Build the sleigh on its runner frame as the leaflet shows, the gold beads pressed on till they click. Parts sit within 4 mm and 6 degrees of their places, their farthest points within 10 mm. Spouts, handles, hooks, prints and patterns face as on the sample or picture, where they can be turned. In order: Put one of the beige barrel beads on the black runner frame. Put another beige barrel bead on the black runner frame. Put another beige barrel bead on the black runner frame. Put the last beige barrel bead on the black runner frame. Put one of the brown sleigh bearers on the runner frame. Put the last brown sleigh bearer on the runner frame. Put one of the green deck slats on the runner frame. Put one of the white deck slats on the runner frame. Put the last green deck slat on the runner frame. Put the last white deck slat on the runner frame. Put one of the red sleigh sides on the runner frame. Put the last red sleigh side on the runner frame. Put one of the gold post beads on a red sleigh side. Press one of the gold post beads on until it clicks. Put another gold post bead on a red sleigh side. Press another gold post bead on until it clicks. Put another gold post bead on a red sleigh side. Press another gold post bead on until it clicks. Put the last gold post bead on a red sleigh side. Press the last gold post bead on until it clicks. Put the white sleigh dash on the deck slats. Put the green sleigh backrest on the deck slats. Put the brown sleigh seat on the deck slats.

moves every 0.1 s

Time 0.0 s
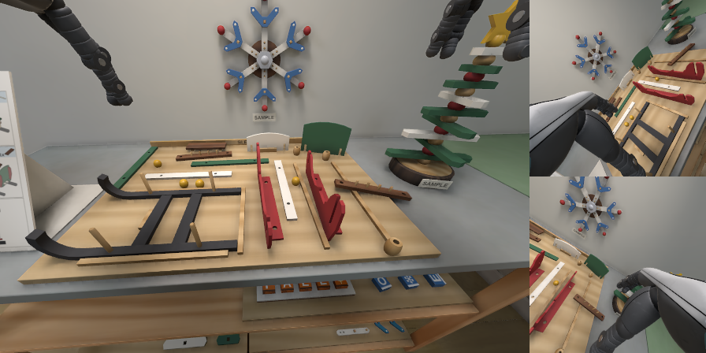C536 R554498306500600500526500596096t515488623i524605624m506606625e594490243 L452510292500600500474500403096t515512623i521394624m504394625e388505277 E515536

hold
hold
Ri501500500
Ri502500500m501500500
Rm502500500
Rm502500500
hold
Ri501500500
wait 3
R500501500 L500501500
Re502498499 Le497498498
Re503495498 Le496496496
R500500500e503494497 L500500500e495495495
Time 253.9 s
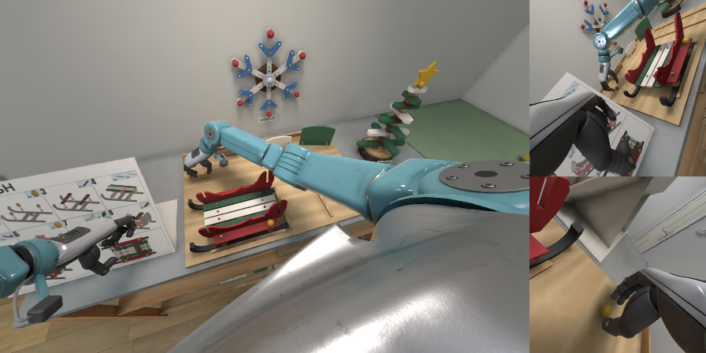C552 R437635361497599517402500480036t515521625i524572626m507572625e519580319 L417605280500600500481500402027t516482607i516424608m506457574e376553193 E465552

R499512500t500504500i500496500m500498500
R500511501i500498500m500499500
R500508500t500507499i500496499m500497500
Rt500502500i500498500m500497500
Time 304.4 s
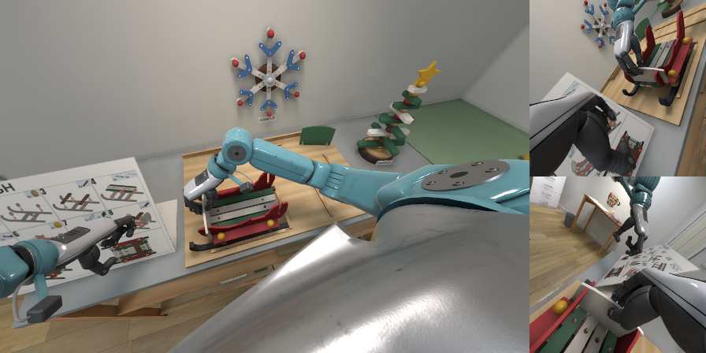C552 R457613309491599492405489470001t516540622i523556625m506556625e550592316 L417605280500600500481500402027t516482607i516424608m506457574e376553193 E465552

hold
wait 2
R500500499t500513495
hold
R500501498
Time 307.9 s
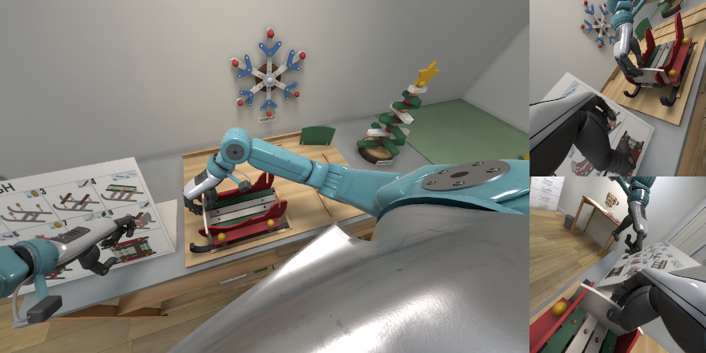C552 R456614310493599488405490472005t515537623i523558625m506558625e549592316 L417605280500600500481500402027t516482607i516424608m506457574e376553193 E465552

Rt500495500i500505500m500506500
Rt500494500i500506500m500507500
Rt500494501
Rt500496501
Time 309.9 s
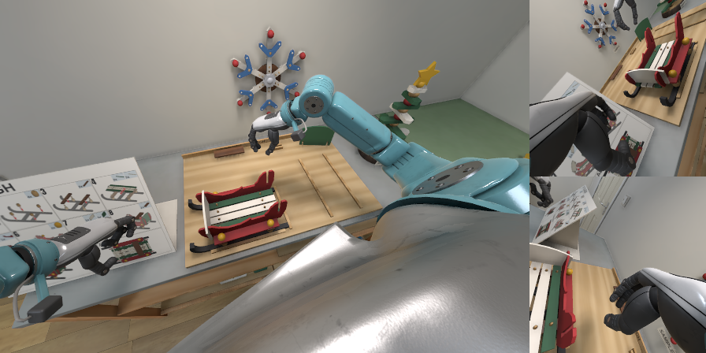C552 R500594352490599499413492549022t515529624i524566626m507565625e588576316 L417605280501600500481500402027t516482607i516424608m506457574e376553193 E465552

R536506535501520499500
R536507535501520499500e514497490
R536508535501519499500
R535508535501519499500
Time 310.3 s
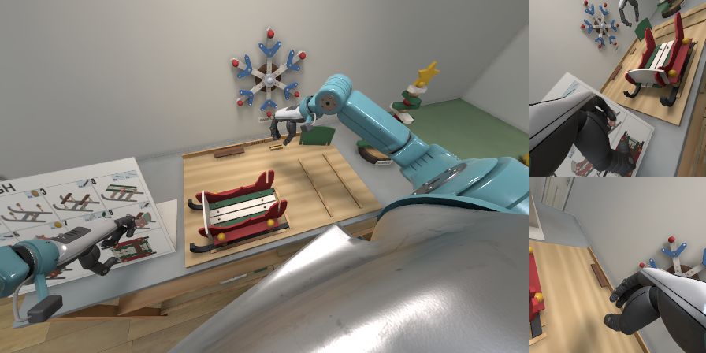C552 R516597367491600503431492572022t515529624i524566626m507565625e595574311 L417605280501600500481500402027t516482607i516424608m506457574e376553193 E465552

R535508535501519498500
R536508535500519498500
R536508535500520499500
R536508535501520499500
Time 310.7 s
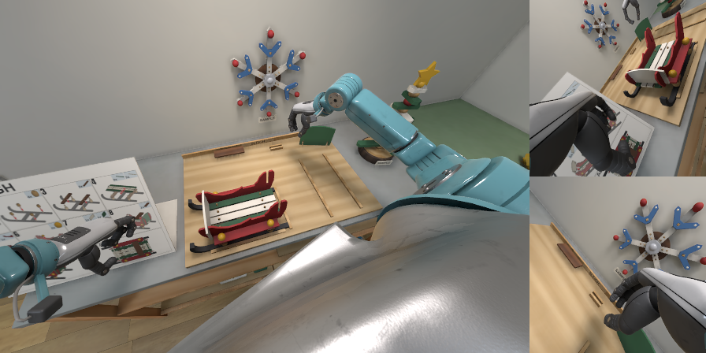C552 R530600381494600505451493587022t515529624i524566626m507565625e596573310 L417605280500600500481500402027t516482607i516424608m506457574e376553193 E465552

R535509534501519498500
R535509535500519498500
R535510535500519499500
R535510535500519499500
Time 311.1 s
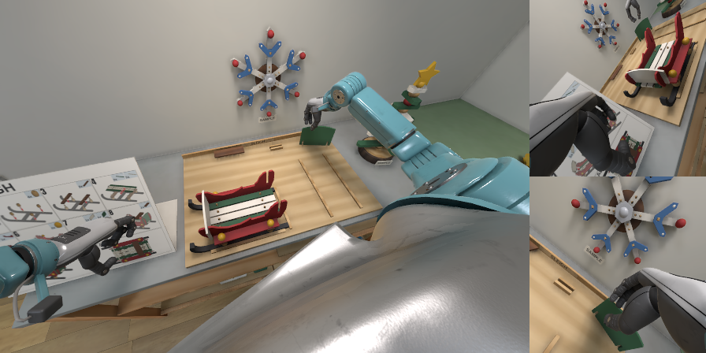C552 R547604398497600506481494598022t515529624i524566626m507565625e594574312 L417605280500600500481500402027t516482607i516424608m506457574e376553193 E465552

R533511533500518498500
R527512527500515498500
R519511519501511499500
R510506510
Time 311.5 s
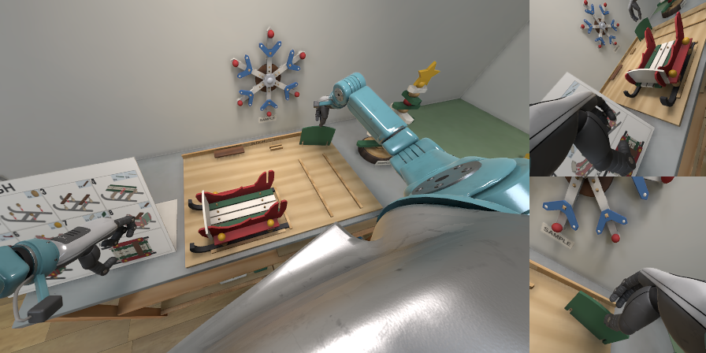C552 R560609409500600506503494600022t515529624i524566626m507565625e589574316 L417605280500600500481500402027t516482607i516424608m506457574e376553193 E465552

hold
R500501500
R499501500
hold
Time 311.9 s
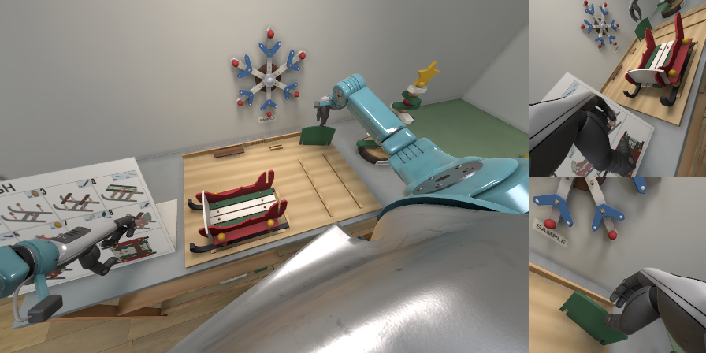C552 R560610410500600507504493600022t515529624i524566626m507565625e588574316 L417605280500600500481500402027t516482607i516424608m506457574e376553193 E465552

R500500500500501500500
hold
hold
R500506500
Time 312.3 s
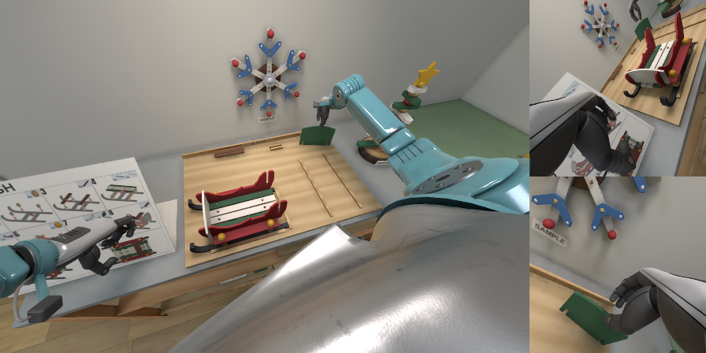C552 R560610410500600507505493600022t515529624i524566626m507565625e588574316 L417605280500600500481500402027t516482607i516424608m506457574e376553193 E465552

R500512501499500500500
R500516501
R500514501t500502500i500496500m500498500
R500512500t500504500i500494500m500496500
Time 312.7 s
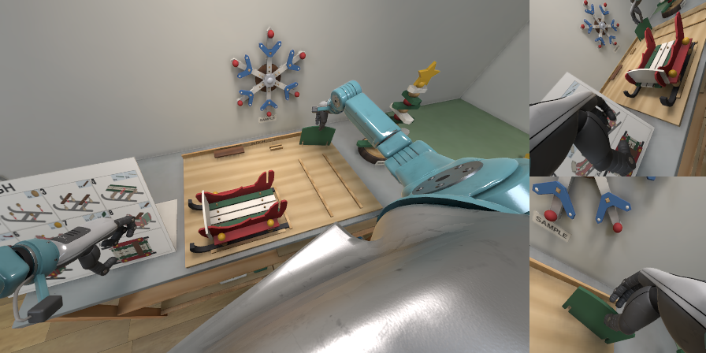C552 R560615410500600506505494600021t515529624i524565626m507565625e587576316 L417605280500600500481500402027t516482607i516424608m506457574e376553193 E465552

R500509501t500504500m500496500
Rt500501500i499498499m499500500
R500501500t500505499i499497499m500498499
R500500500t500501500i500499500m500498500
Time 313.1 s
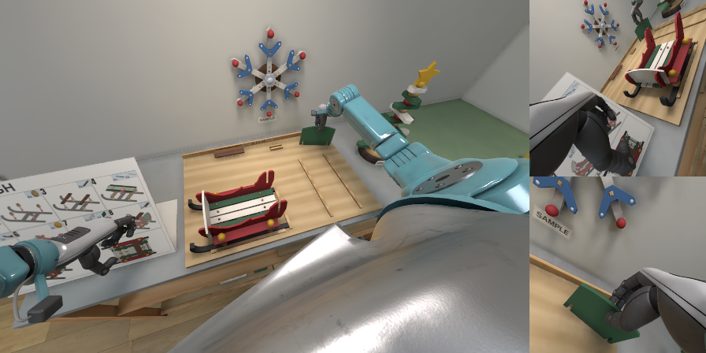C552 R560618410500600506505494600013t515533624i523559625m506562625e586577316 L417605280500600500481500402027t516482607i516424608m506457574e376553193 E465552

Rt500503500i500497500m500496500
Rt500503501i500496501m500496501
Ri500496500m500496500
Rt500504500i500495500m500495500
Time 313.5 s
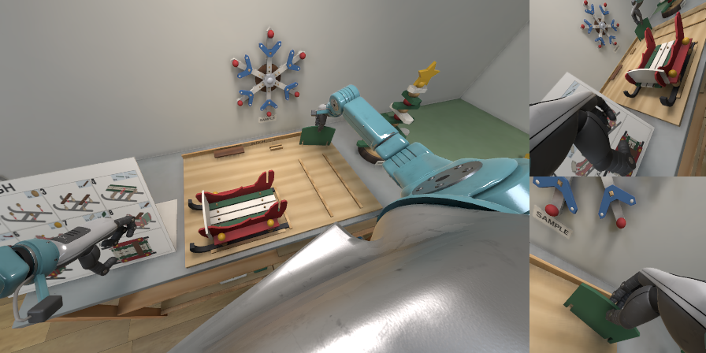C552 R560618411500600506505494600006t515536625i524556626m506558625e586577316 L417605280500600500481500402027t516482607i516424608m506457574e376553193 E465552

Rt500504500m500495500
Rt500501499i500499499m500498500
Rt500509497i499496498m500498498
Rt501516494i498493497m500495496
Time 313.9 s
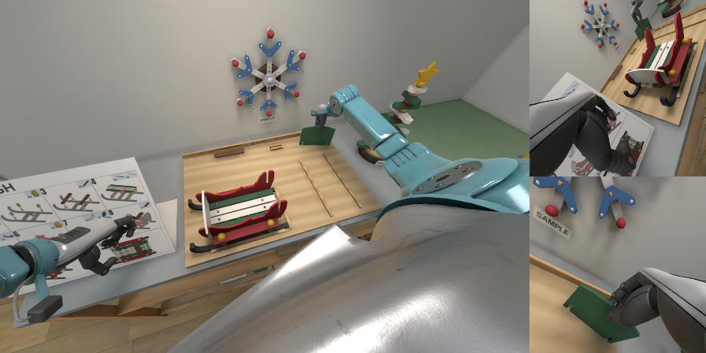C552 R560618411500600506505494600003t515537625i524554625m506555625e586577316 L417605280500600500481500402027t516482607i516424608m506457574e376553193 E465552

Rt502520493i498491497m499493496
Rt502519493m499492496
hold
hold
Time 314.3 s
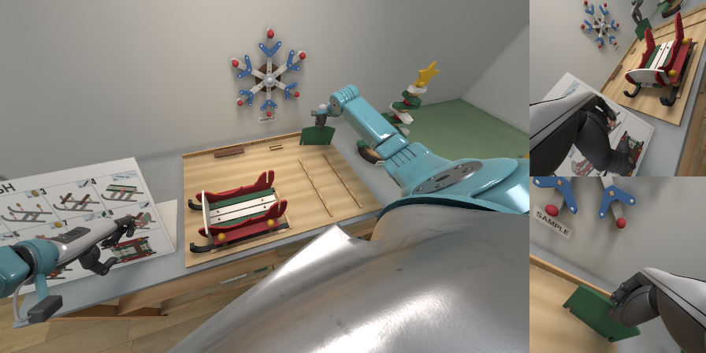C552 R560618411500600506505494600001t515539624i524554626m506555625e586577316 L417605280500600500481500402027t516482607i516424608m506457574e376553193 E465552

R495489492500495500500
R490479483500489500500
R485475475500485500500
R482477471500482500500
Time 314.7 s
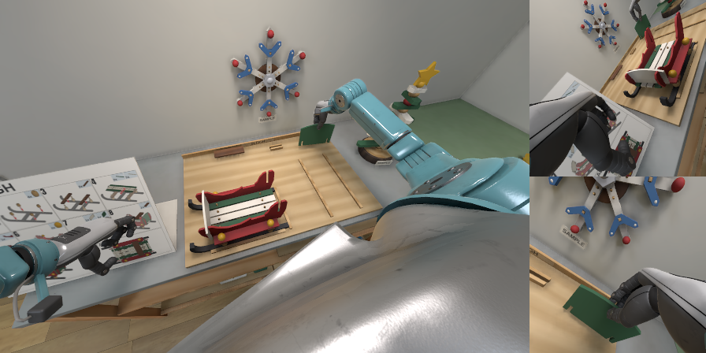C552 R555610403500600506488494599001t515539624i524554626m506555625e592575313 L417605280500600500481500402027t516482607i516424608m506457574e376553193 E465552

R481479469500480500500
R481480469500480500500
R481481469499480500500
R481482469499480500500
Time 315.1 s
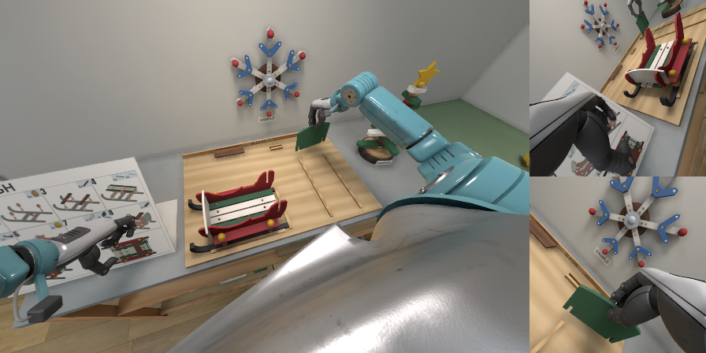C552 R547601389498600506460494591001t515539624i524554626m506555625e600570308 L417605280500600500481500402027t516482607i516424608m506457574e376553193 E465552

R481482470499481500500
R481483470499481501500
R482483469499480501500t503518493i497490496
R482484469500480500500
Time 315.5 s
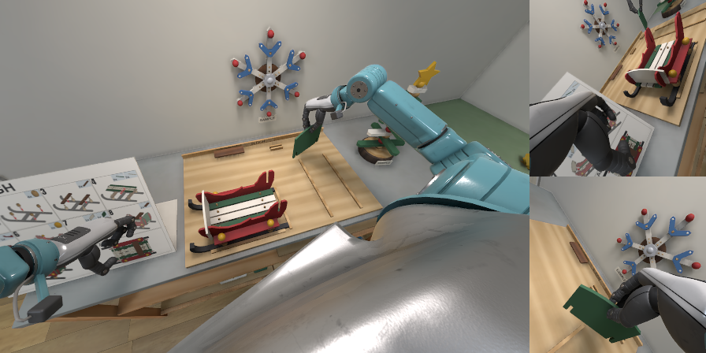C552 R539594376496600505435494576001t515539624i524554626m506555625e604568306 L417605280500600500481500402027t516482607i516424608m506457574e376553193 E465552

R481484470500481500500
R481484470499481500500
R481484470499480500500
R482484470500480500500
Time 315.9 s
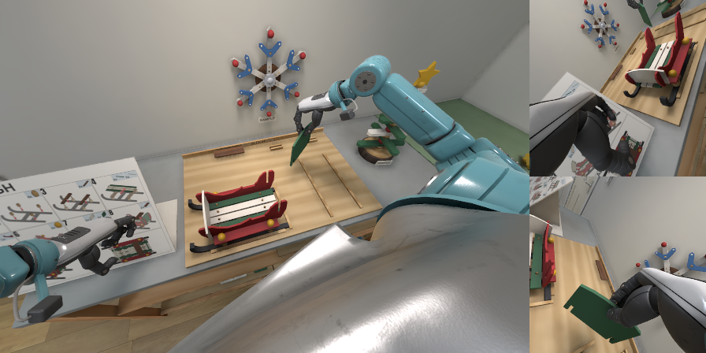C552 R532588365496600504418494557001t515539624i523554626m506555625e605565306 L417605280500600500481500402027t516482607i516424608m506457574e376553193 E465552

R482485470500481500500
R481485470499481500500
R481486469499481500500
R481486470499481501500
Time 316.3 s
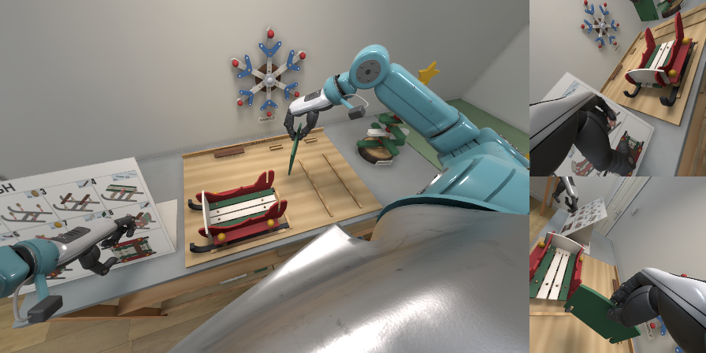C552 R523581350495600502404494529001t515539624i523554626m506555625e605562309 L417605280500600500481500402027t516482607i516424608m506457574e376553193 E465552

R481487470499481501500
R481488470500480500500
R481489470500480500500
R481490470499481500500
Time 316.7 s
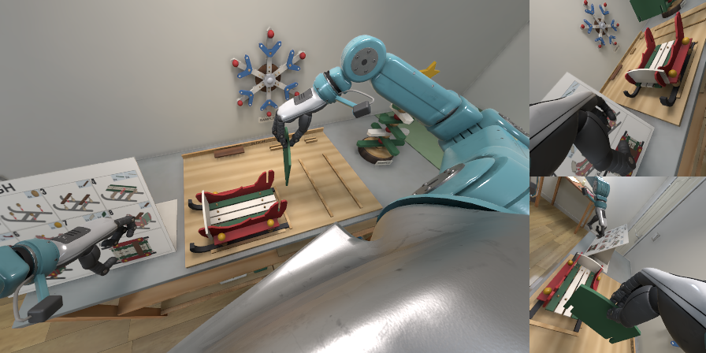C552 R514576337495600501400495500001t515539624i523554626m506555625e603555314 L417605280500600500481500402027t516482607i516424608m506457574e376553193 E465552

R482493470499481500500
R482498471500481501500
R484506476500484501500
R489511482499489500500
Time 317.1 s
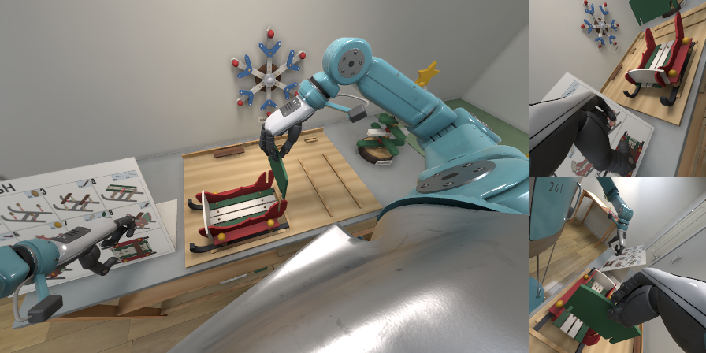C552 R508576327494600500403494477001t515539624i523554626m506555625e597558319 L417605280500600500481500402027t516482607i516424608m506457574e376553193 E465552

R494509491499494500500
hold
R500500500
hold
hold
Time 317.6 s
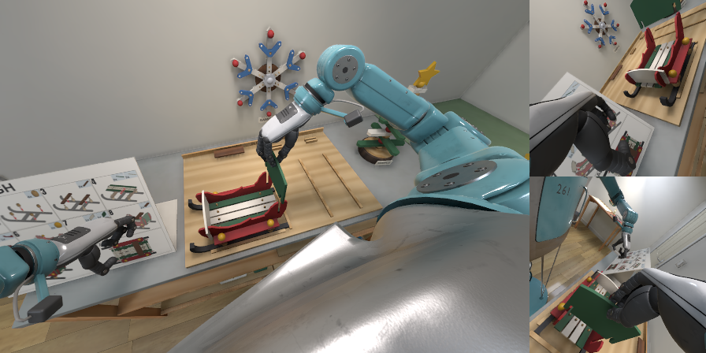C552 R506578324494600498404494472001t515539624i523554626m506555625e595560320 L417605280500600500481500402027t516482607i516424608m506457574e376553193 E465552

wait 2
R500501500499501500500
R500502500498502500500
R500503500497502500500
R500504500
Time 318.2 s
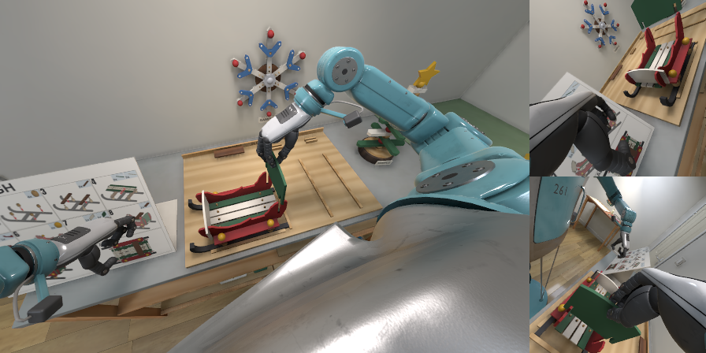C552 R506579324494600497404494473001t515539624i523554626m506555625e595560319 L417605280500600500481500402027t516482607i516424608m506457574e376553193 E465552

R500505500
R500505500
R500505500
R500505500
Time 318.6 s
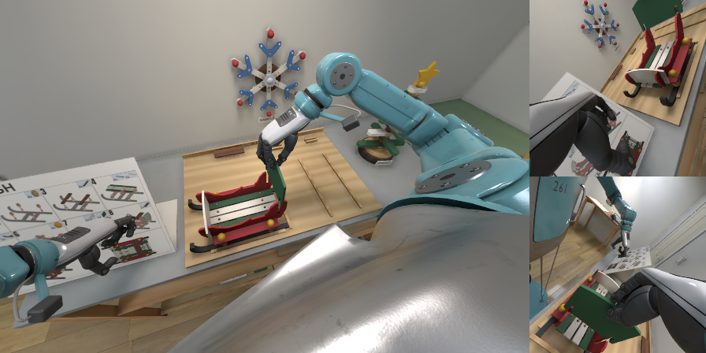C552 R506581324494600495404493474001t515539624i523554626m506555625e596561319 L417605280500600500481500402027t516482607i516424608m506457574e376553193 E465552

R500505500
R500505500
R500505500
R500505500
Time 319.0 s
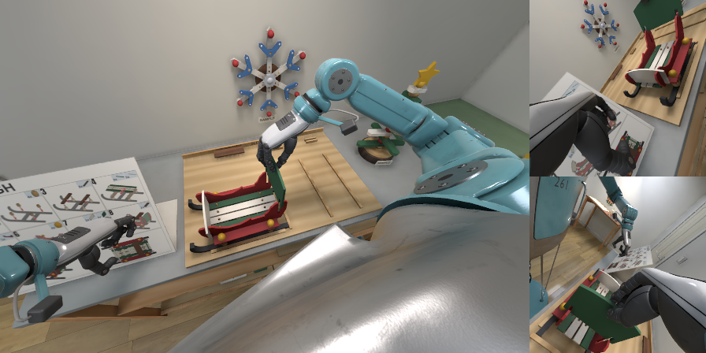C552 R506583324494600495404493474001t515539624i523554626m506555625e596561318 L417605280500600500481500402027t516482607i516424608m506457574e376553193 E465552

R500505500
R500505500
R500504500
hold
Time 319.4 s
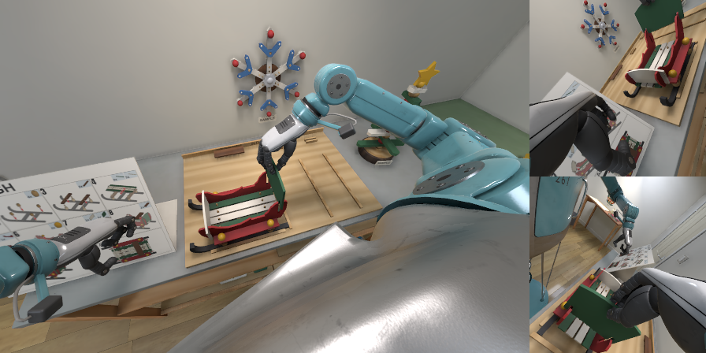C552 R506585324494600495404493474001t515539624i523554626m506555625e596562317 L417605280500600500481500402027t516482607i516424608m506457574e376553193 E465552

hold
R500500500
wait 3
R500501500500501500500
R500502501
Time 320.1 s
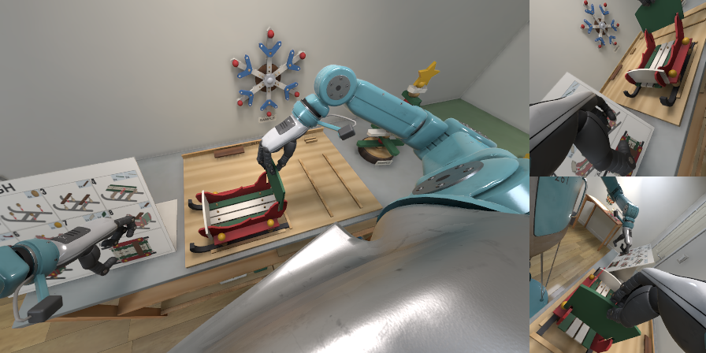C552 R506586324494600496403493475001t515539624i523554626m506555625e597562317 L417605280500600500481500402027t516482607i516424608m506457574e376553193 E465552

R500504501
R500505500
R500506499
R500505500
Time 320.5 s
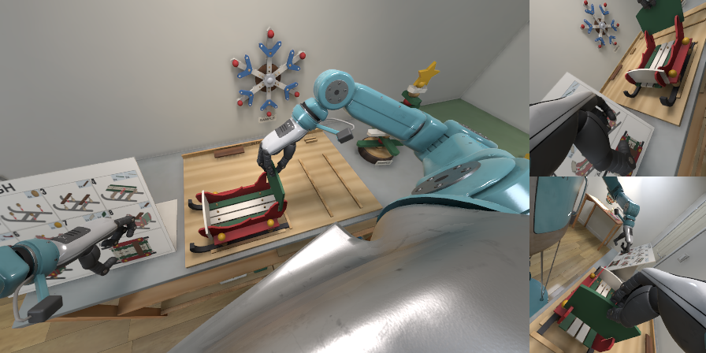C552 R506588324494600495403493475001t515539624i523554626m506555625e597562317 L417605280500600500481500402027t516482607i516424608m506457574e376553193 E465552

R500505500
R500506500
R500506500
R500505500
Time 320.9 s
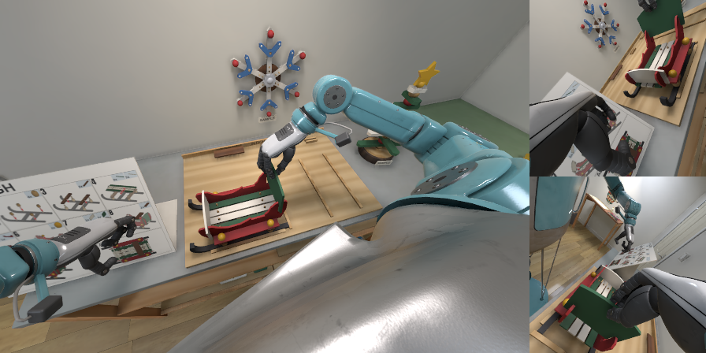C552 R506590324494600495403493475001t515539624i523554626m506555625e597563316 L417605280500600500481500402027t516482607i516424608m506457574e376553193 E465552

R500505500
R500506500
R500506500
R500505500
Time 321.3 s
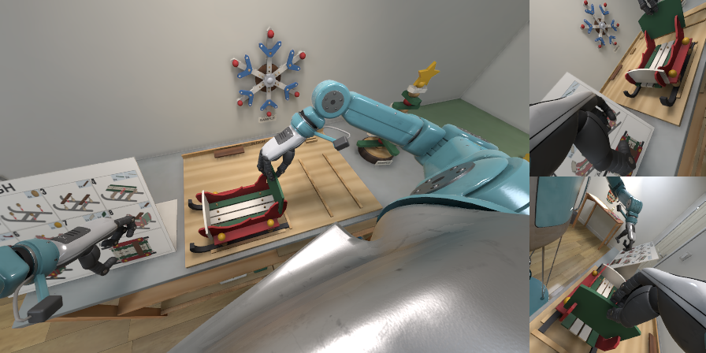C552 R506593324494600495403493475001t515539624i523554626m506555625e598564315 L417605280500600500481500402027t516482607i516424608m506457574e376553193 E465552

R500505500
R500505500
R500506500t502517494
R500506500
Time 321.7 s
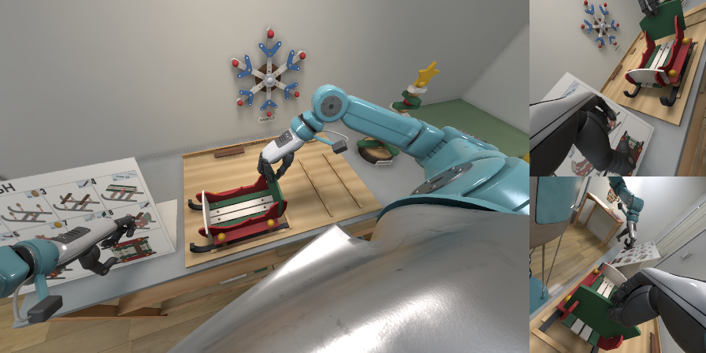C552 R506595324494600495403493475001t515538624i523554626m506555625e598564315 L417605280500600500481500402027t516482607i516424608m506457574e376553193 E465552

R500505500
R500505500
R500506500
R500506500
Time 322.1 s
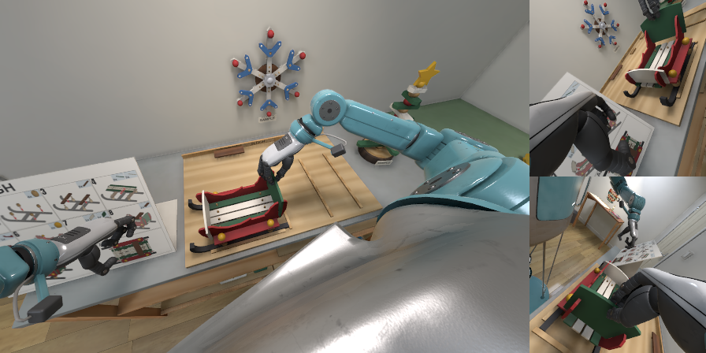C552 R506598324494600495403493475001t515538624i523554626m506555625e598565314 L417605280500600500481500402027t516482607i516424608m506457574e376553193 E465552

R500505500
R500505500
R500506500
R500506500
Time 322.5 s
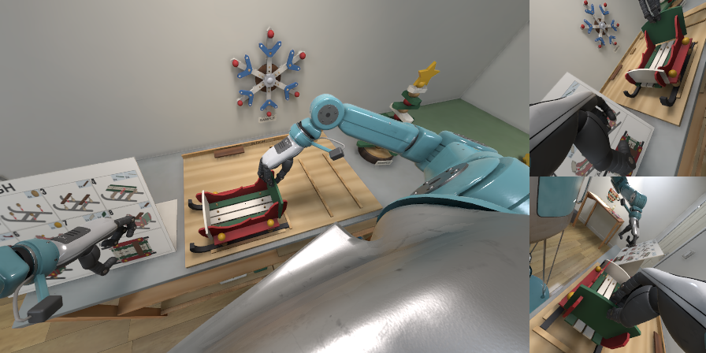C552 R506600324494600495403493475001t515538624i523554626m506555625e598566313 L417605280500600500481500402027t516482607i516424608m506457574e376553193 E465552

R500505500
R500505500
R500506500
R500505500
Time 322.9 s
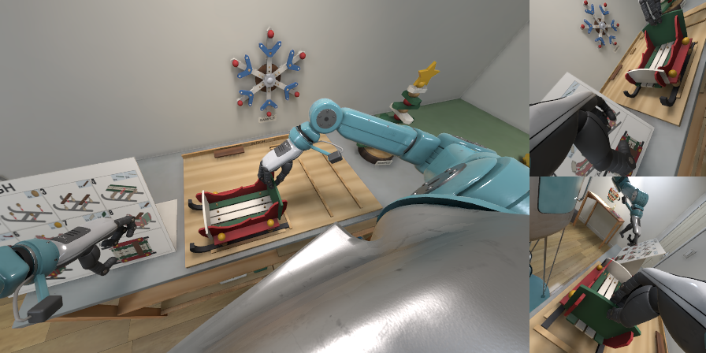C552 R506602324494600495403493475001t515538624i523554626m506555625e598567313 L417605280500600500481500402027t516482607i516424608m506457574e376553193 E465552

R500503500
hold
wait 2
R500499500t501509497i499495498m500496498
R500498500t499500500i500499500m500499500
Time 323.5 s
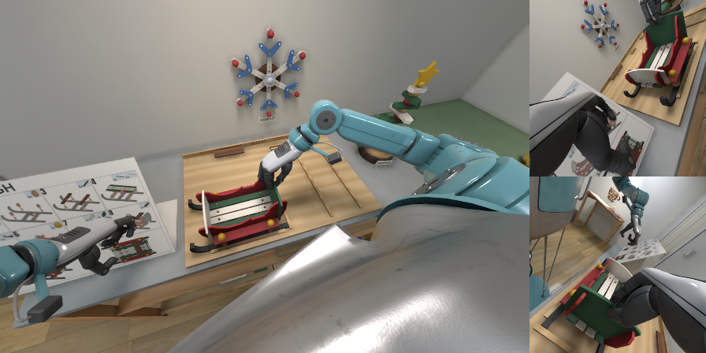C552 R506603324494600495403493475001t515538624i523554626m506555625e598567313 L417605280500600500481500402027t516482607i516424608m506457574e376553193 E465552

R500498500t500499500i500501500m500501500
R500498500t500499500i500502500m500502500
R500498500t500499500i500502500m500502500
R500498500t500498500i500503500m500503500
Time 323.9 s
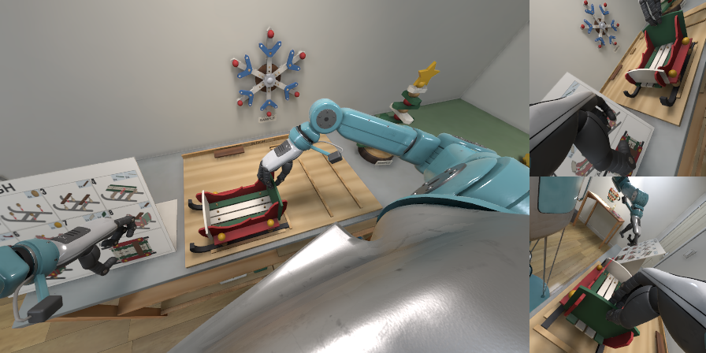C552 R506602324494600495403493475005t515536625i523556626m506557625e598567313 L417605280500600500481500402027t516482607i516424608m506457574e376553193 E465552

Rt500493500i500509500m500508500
Rt500493500
hold
hold
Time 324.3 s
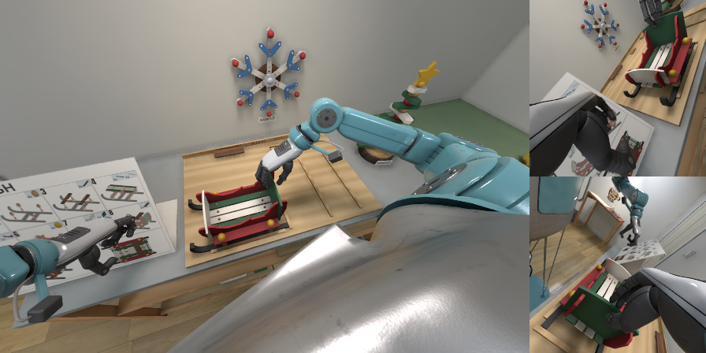C552 R506602324494600495403493475020t515529625i524564626m506564625e598567313 L417605280500600500481500402027t516482607i516424608m506457574e376553193 E465552

Rm500501500
R499493501501501501500
R498480503501502501500
R494472509501506500500t500496499i500504499m500504500
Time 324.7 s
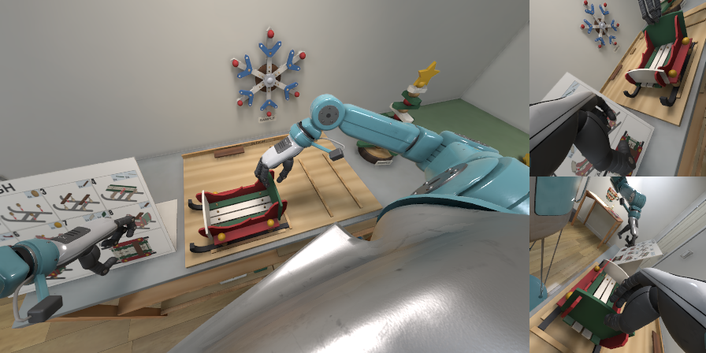C552 R506600325493600496403493476022t515529625i524565626m507565625e598565314 L417605280500600500481500402027t516482607i516424608m506457574e376553193 E465552

R487474519501513499500t500491499i500509499m500509500
R482483526502518499500t501486500i500514500m500514500
R481494529503519500500
R481503529503519500500t500493500
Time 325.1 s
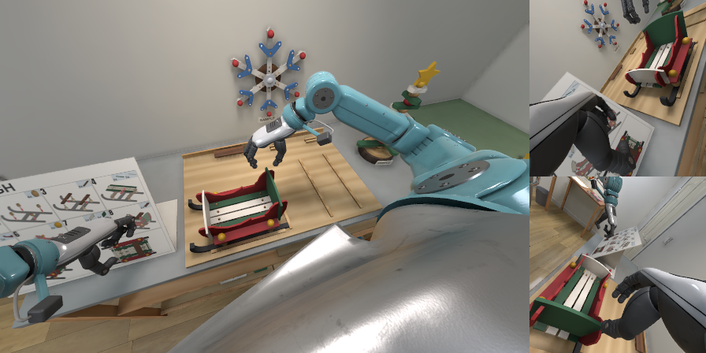C552 R500591335494600501400494499047t515516624i524578625m507578625e591567319 L417605280500600500481500402027t516482607i516424608m506457574e376553193 E465552

R481509528503519499500t500497500
R481512528504520499500i500501500
R481514529504520499500
R481516529503519498500
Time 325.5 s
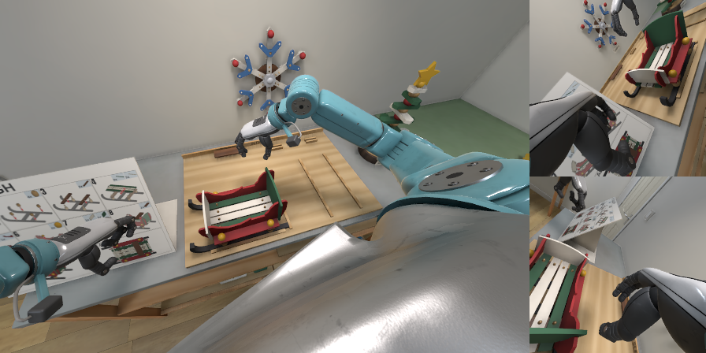C552 R492595348497600506404495527052t515513624i524580626m507580625e582573322 L417605280500600500481500402027t516482607i516424608m506457574e376553193 E465552

R480519529503519498500
R480520529503520498500
R481521529503520498500
R481521529503519498500
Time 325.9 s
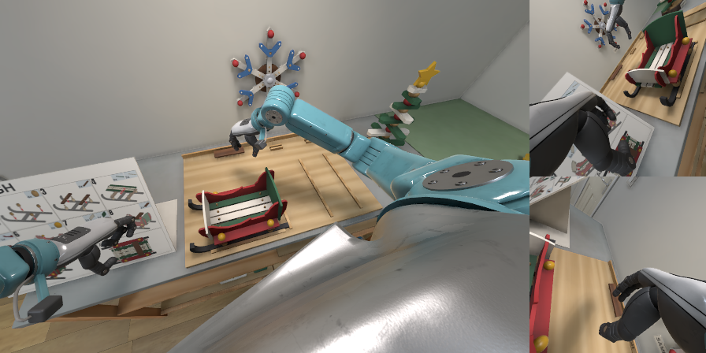C552 R484602359502600509414497551052t515513624i524580626m507580625e568579323 L417605280500600500481500402027t516482607i516424608m506457574e376553193 E465552

R481522529503519498500
R480522529502519497500
R480523529502519497500
R481523530502520497500
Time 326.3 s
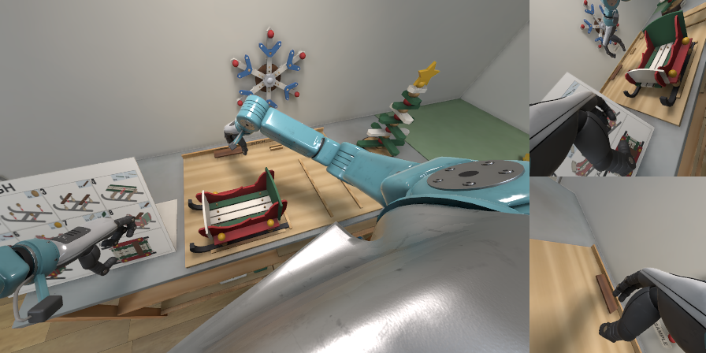C552 R476611371508599511431498573052t515513624i524580626m507580625e552583324 L417605280500600500481500402027t516482607i516424608m506457574e376553193 E465552

R481523530502520497500
R480524529501519497500
R480525529501519497500
R482526527501518497500
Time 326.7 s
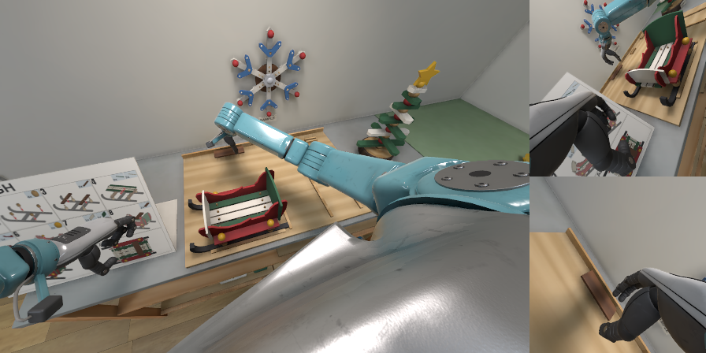C552 R467622386517598508459500591052t515513624i524580626m507580625e532581323 L417605280500600500481500402027t516482607i516424608m506457574e376553193 E465552

R485525523501515498500
R490520516501510499500
hold
hold
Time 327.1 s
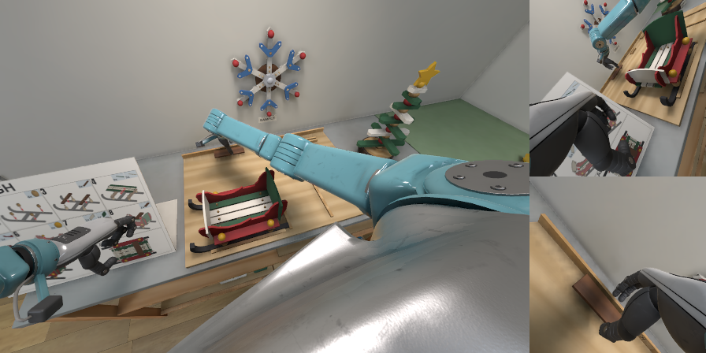C552 R463630393520598506473500596052t515513624i524580626m507580625e518574322 L417605280500600500481500402027t516482607i516424608m506457574e376553193 E465552

R501501500500500500500
hold
hold
hold
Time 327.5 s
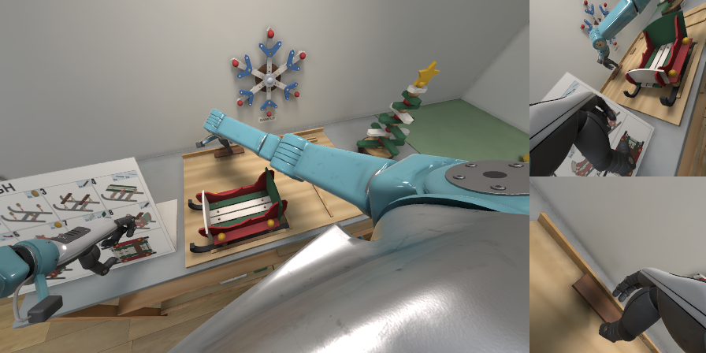C552 R463630393520598506473500596052t515513624i524580626m507580625e517574322 L417605280500600500481500402027t516482607i516424608m506457574e376553193 E465552

hold
R500501500
R499502499499500503500
R498503498498500506500
R499504498498501508500
